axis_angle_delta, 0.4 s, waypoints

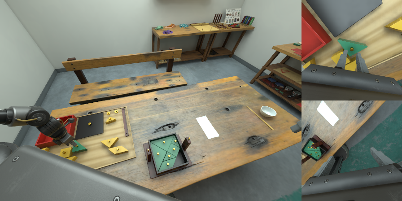R 433 -461 1209, 0 0 -100, 0 -100 0, 110. L 246 562 861, 0 0 -100, -24 -97 0, 28. Base. Head 16 48. Camera 126 22 1549, 64 18 -74, 27 -96 0

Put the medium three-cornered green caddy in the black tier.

right position: 0.0 0.0 0.0
left position: 0.0 0.0 -4.5; rotation: 0.33 -0.94 0.03 0.4
base: 0.0 0.0 0.0
